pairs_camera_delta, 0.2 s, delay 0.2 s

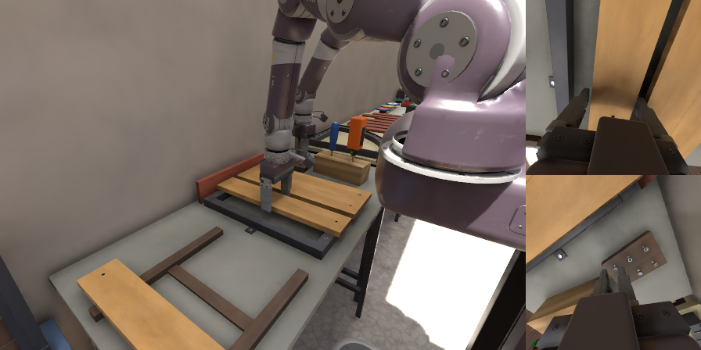R 147 -81 992, 1 91 41, -52 -34 78, 18. L 38 69 732, 0 91 42, 61 -33 72, 84. Base. Camera 406, -1 -91 -41

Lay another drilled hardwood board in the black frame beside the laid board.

R: position x=+0 y=+0 z=+0 rotation rx=+0.0 ry=+0.0 rz=-0.1 | L: position x=+0 y=-3 z=-1 rotation rx=+2.1 ry=+0.7 rz=-1.7 | base forward=+0 left=+0 turn_left=+0.0
